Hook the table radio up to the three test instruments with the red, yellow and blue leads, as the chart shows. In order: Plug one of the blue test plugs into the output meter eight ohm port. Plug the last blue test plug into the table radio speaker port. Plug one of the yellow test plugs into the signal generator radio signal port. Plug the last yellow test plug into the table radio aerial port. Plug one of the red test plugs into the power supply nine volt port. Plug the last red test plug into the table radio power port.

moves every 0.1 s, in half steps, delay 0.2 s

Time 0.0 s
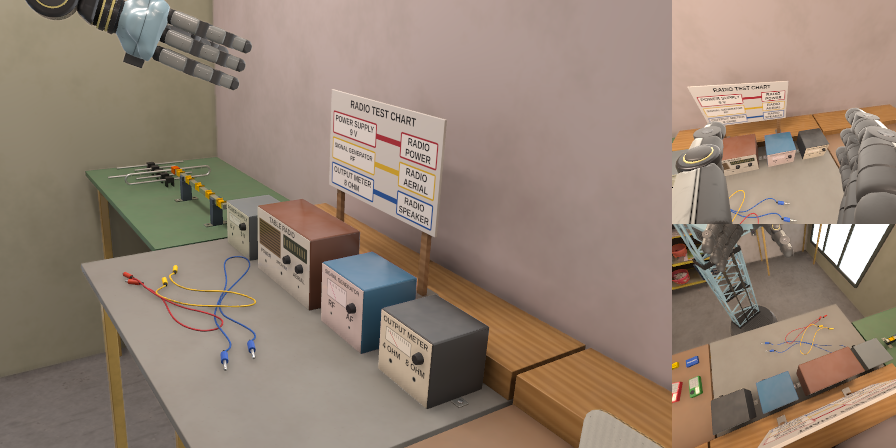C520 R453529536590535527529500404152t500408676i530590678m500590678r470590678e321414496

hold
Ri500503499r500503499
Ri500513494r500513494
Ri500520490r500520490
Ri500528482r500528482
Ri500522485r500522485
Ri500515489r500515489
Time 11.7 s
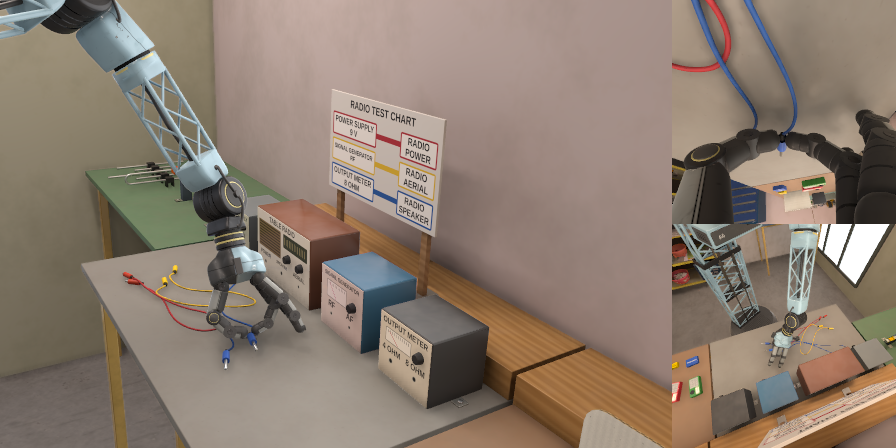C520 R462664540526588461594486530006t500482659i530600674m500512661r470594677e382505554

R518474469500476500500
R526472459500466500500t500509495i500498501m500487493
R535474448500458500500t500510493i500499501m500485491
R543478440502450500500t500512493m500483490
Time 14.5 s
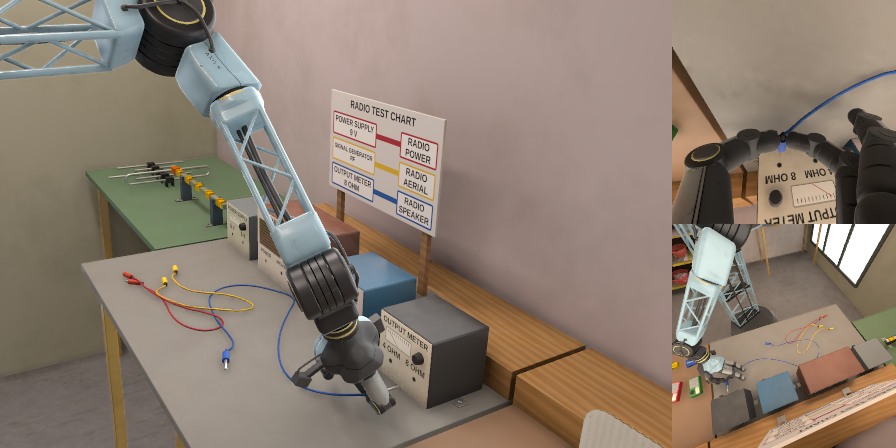C520 R518661487531588535448484584006t500483658i530592677m500513662r470593677e435517515

Rt500507496i500501499m500486491
hold
Ri500514493r500513494
R500500500500498500500r500514493
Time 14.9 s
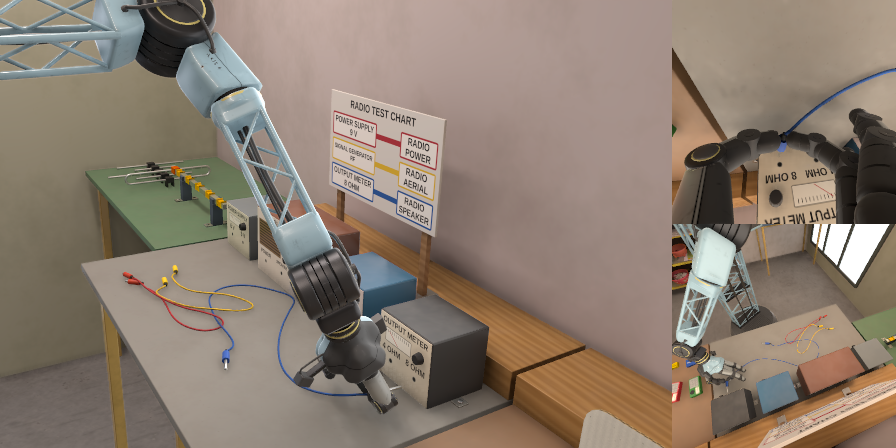C520 R519661487531588535448485584006t500484658i530594677m500513662r470594676e435517515

Ri500513493r500513493
Ri500513491r500513492
Ri500513491r500513491
Ri500512491r500512491
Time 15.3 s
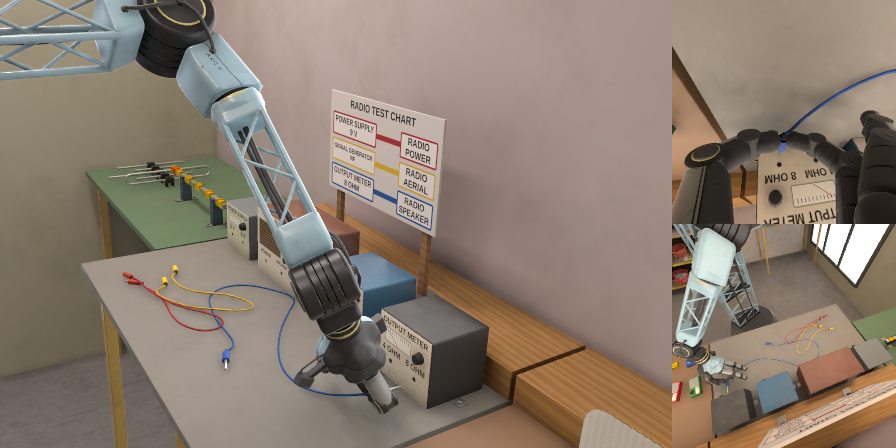C520 R519661487530588535447485584006t500484658i530608670m500513662r470607670e435517515

Ri500511491r500511491
Ri500505496r500509492
hold
hold
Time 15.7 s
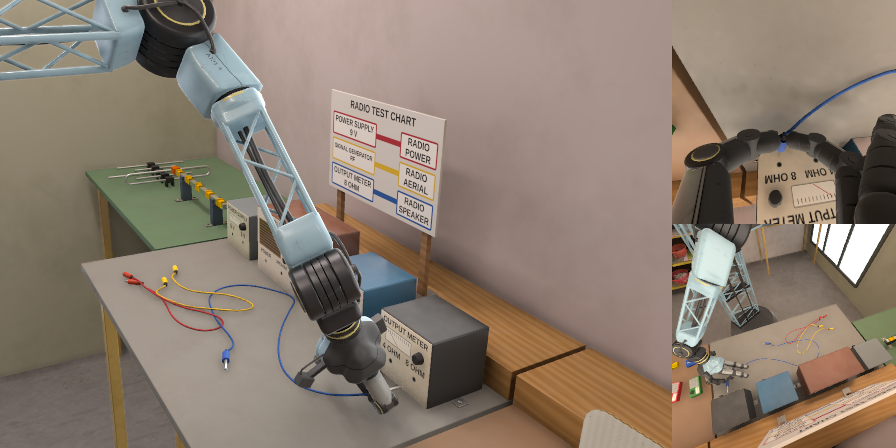C520 R519661487530588535447485584006t500484658i530621660m500513662r470622659e435517515

R504496500500498500500
R508492502500496500500
R516488503502494498500
R520488505502492498500
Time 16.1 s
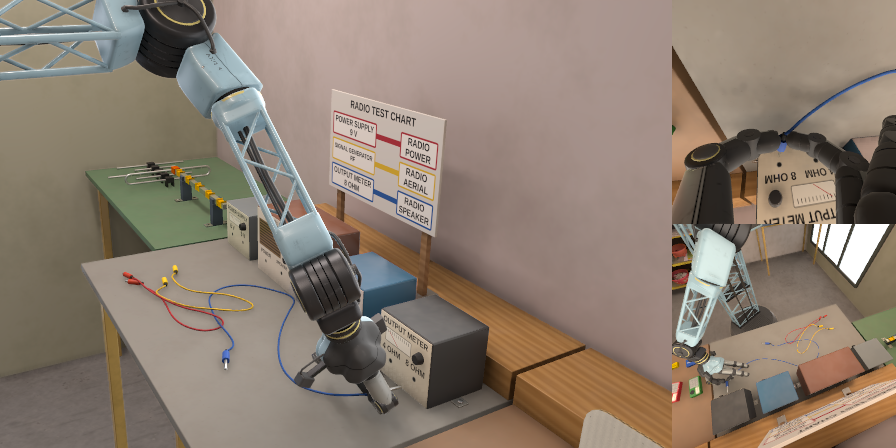C520 R519661487530588536447485583006t500484658i530624658m500513662r470626655e436517515

R520492507500492500500
R516498507500494500500
R510502507
hold
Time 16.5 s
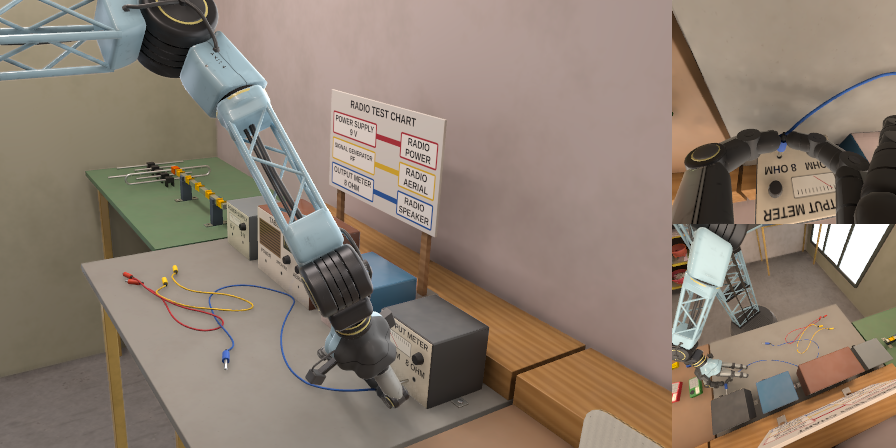C520 R523659488529588538443484580006t500484658i530624657m500513662r470626655e437518513

R502500502
Re498508504
hold
hold
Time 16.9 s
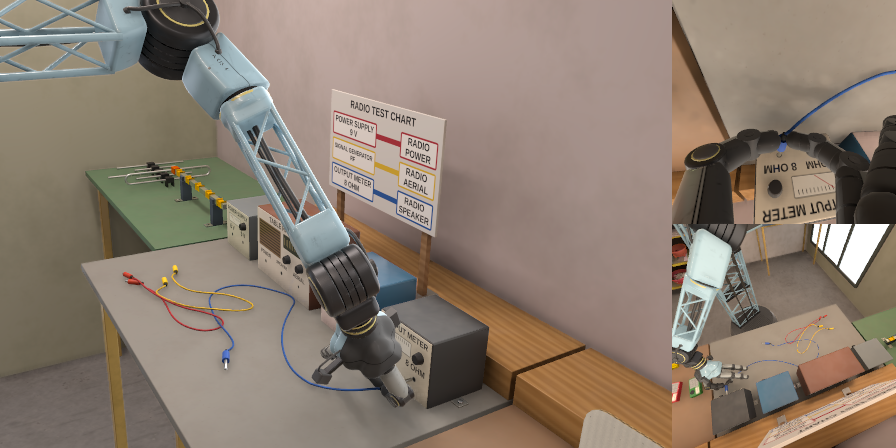C520 R524659489529588538442484580006t500484658i530624657m500513662r470626655e437518513

R500500500
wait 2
R500500502
R502500502
R504502504
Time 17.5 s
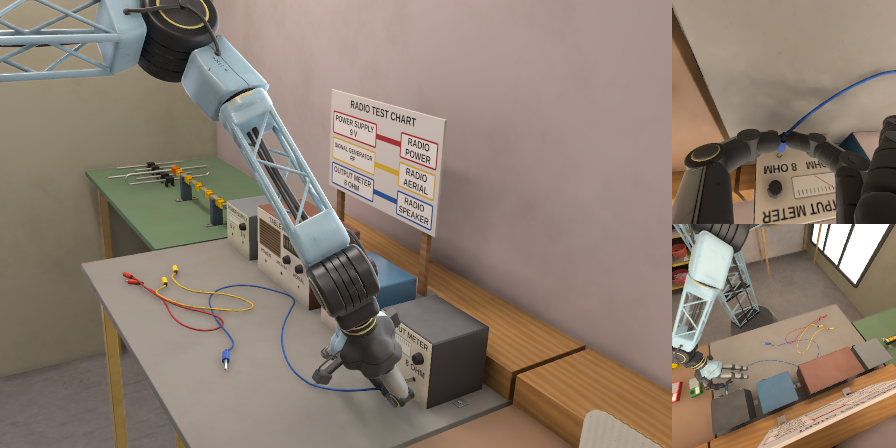C520 R524660489529588538442484580006t500484658i530624657m500513662r470626655e437519513

R506504504
R506504506
R506502506
R506500506
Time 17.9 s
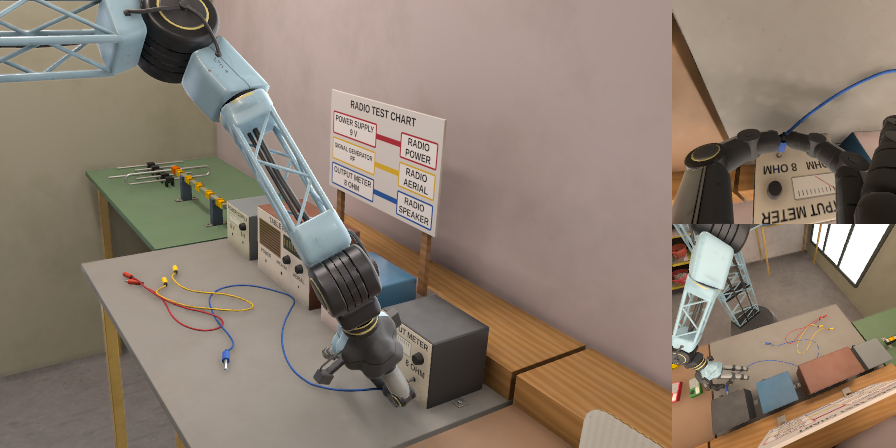C520 R525660490529588538442484580006t500484658i530624657m500513662r470626655e437520513

R508500506
R510500507
R510500507
R512500507
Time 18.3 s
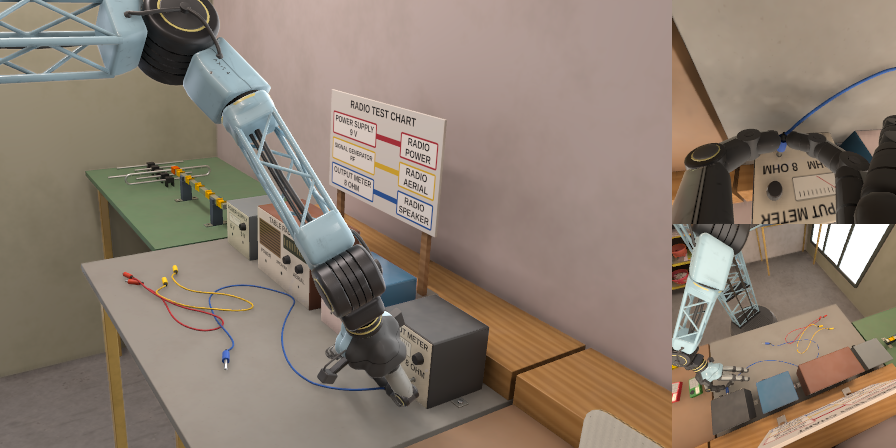C520 R527660491529588538442484580006t500484658i530624657m500513662r470626655e437520513

R512498507
R510498507
R508500506
hold
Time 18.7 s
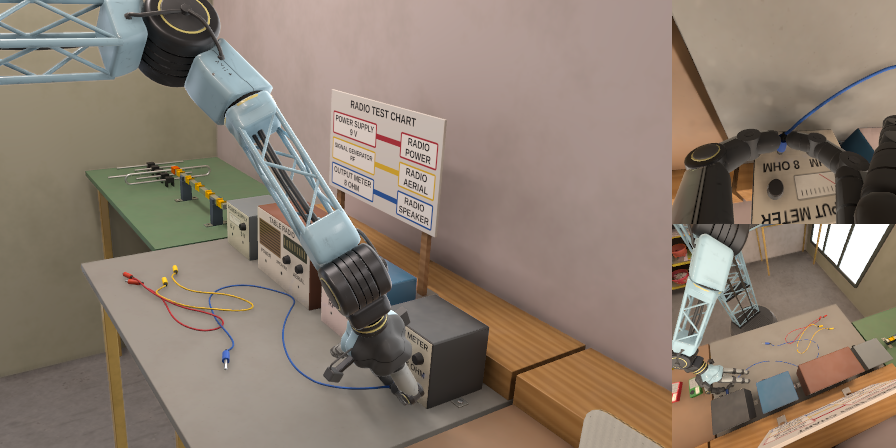C520 R529660492529588538442484580006t500484658i530624657m500513662r470626655e437521512

R504500504
hold
hold
hold
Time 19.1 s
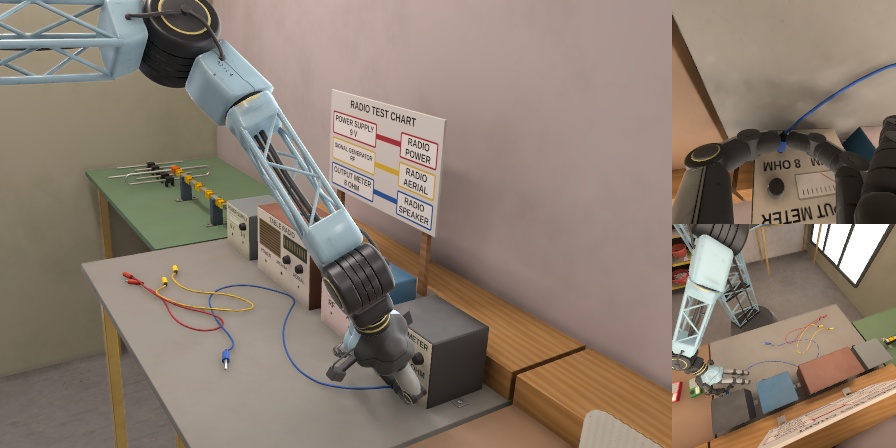C520 R529660492529588538442484580006t500483658i530625657m500513662r470626655e437521512

Rt500504498i500501499m500493496
R500500502t500500501i500501500m500499500
Rt500499500m500501500
Ri500499501
R496500498t500498500i500499501m500502500
R490500495m500502500
R488500493t500495500m500506500
R490500495t500494500m500507499r500499501
R494502496t500496499m500505498
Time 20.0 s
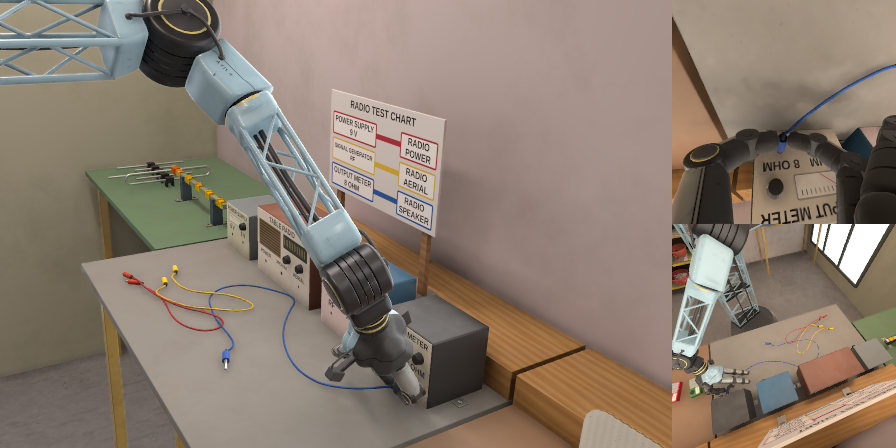C520 R528660492529588538442484580010t500482658i530624658m500515662r470626655e437520513

R496500498t500499499
Ri500501499r500499501
Rt500501500
R500500500
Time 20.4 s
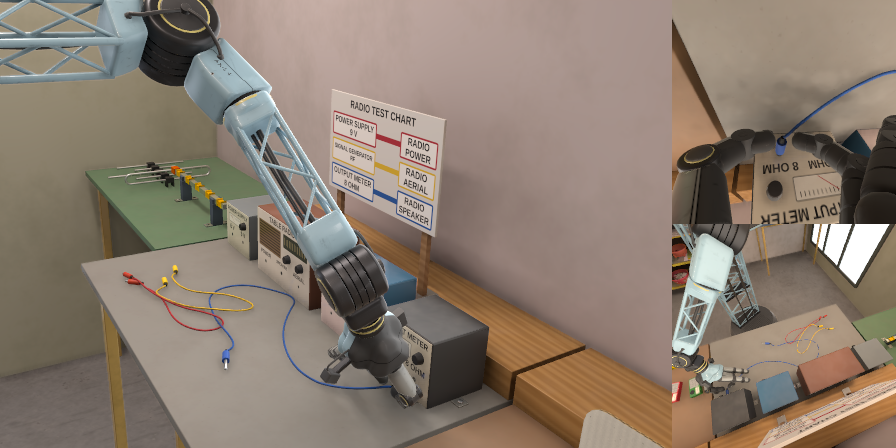C520 R527661491529588538442484580019t500477657i530624658m500520661r470625656e437520513

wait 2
R500500500t500503501m500496500
R502502500t500505501m500495500
Rt500504500m500495500
Rt500504500m500495500
Rt500504500m500495500
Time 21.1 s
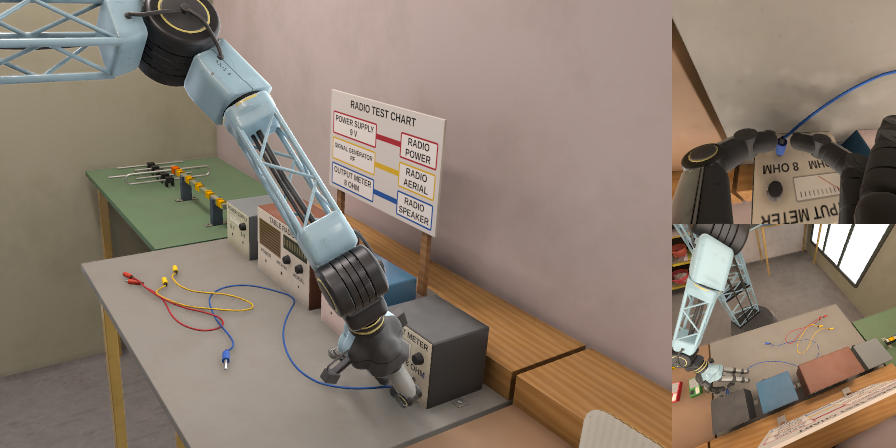C520 R527661491529588538442484580011t500482658i530624658m500516660r470625657e437521513

Rm500494500
Rt500504499m500494499
Rt500504499m500494499
R502498502t500500499m500493499
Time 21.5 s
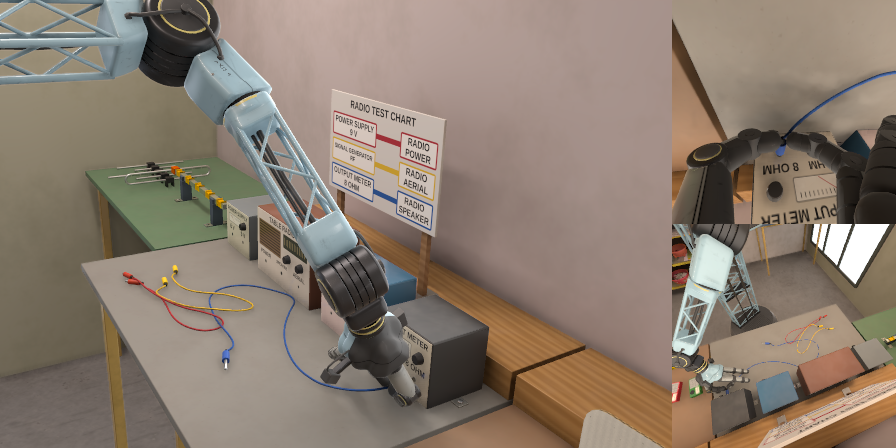C520 R527661491529588538442484580005t500485659i530624658m500513661r470625657e437520513

R504496504t500502498i500501499m500495497r500499501
R506496506t500507496i500498502m500488493r500495504
R510498507t500512493i500495504m500481487r500493506
R512498507t500515491i500492507m500478485r500492506
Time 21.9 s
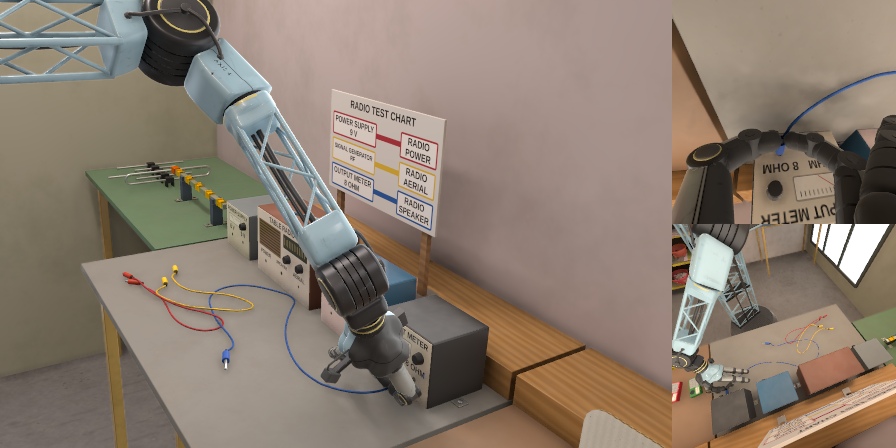C520 R528660492529588538442484580001t500485658i530623659m500509661r470624658e437520513

R513498511i500491507r500492506
R515500511i500493505r500492506
R515500511i500494504r500492505
R512500509t500514492i500494504r500492505
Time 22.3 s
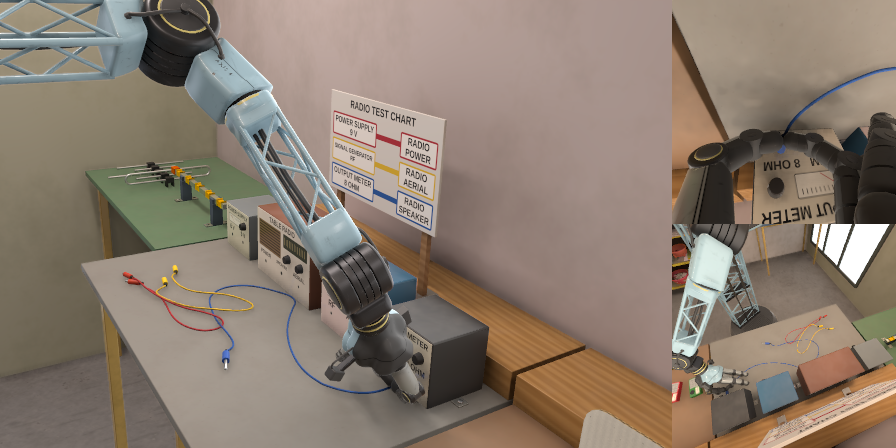C520 R529660492529588538442484580000t500487657i530614666m500509661r470615664e437520512

R510500509i500494504m500477484r500492505
R510500509i500494504r500492505
Ri500496502r500492504
Ri500498501r500492504
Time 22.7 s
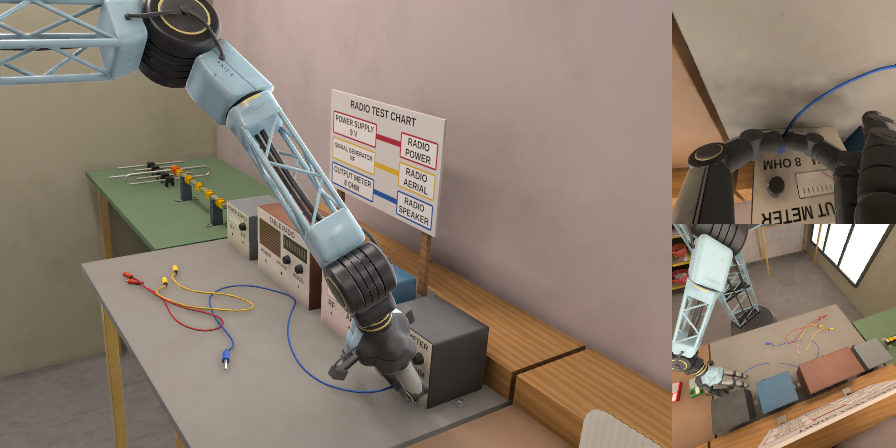C520 R530660493529588538442484580000t500487657i530607671m500510661r470606670e438521512

Rr500493504
Ri500497501r500495503
hold
Ri500498501
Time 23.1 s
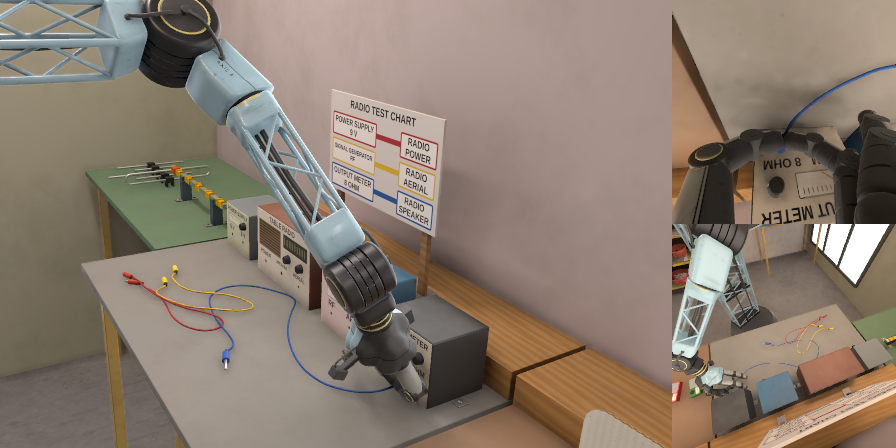C520 R530660493529588538442484580000t500487657i530603673m500510661r470596675e438521512

R508500508t500508494i500506497m500485489r500507497
R506500508t500497499i500516490m500500496r500519489
R504500506t500490502i500516489m500511499r500521487
R500498502t500488502i500514490m500513500r500516489
R498496500t500488503i500512490m500512501r500514489
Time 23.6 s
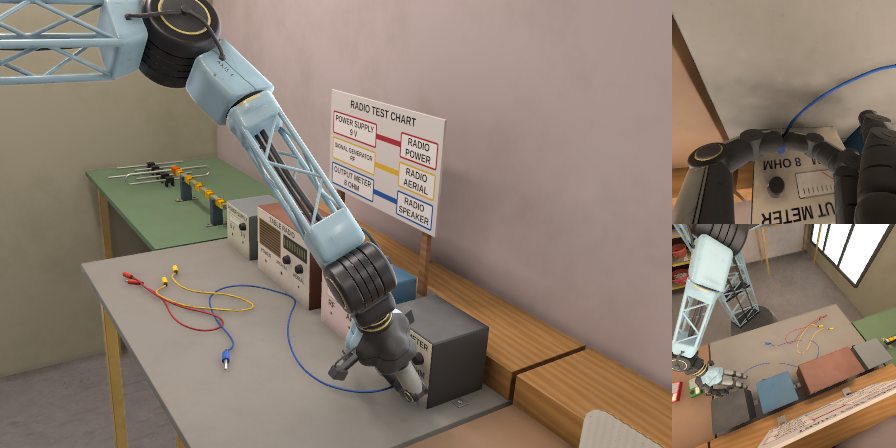C520 R530660493529588538442484580000t500486657i530607671m500510660r470602673e438521512

R500496498t500489503m500505501r500510492
R496494496t500497500
R494486494t500501499
R492480492
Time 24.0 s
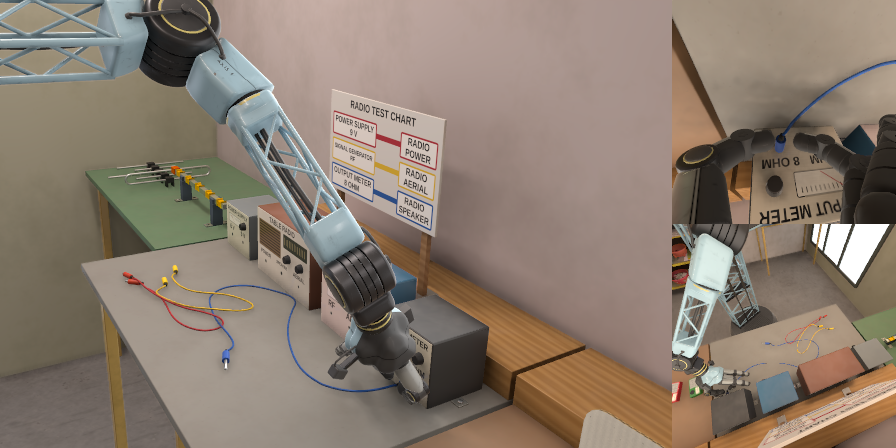C520 R530660493529588538442484580024t500474659i530623658m500522660r470623658e437520512

R494476492
R494482492
R496488494
hold
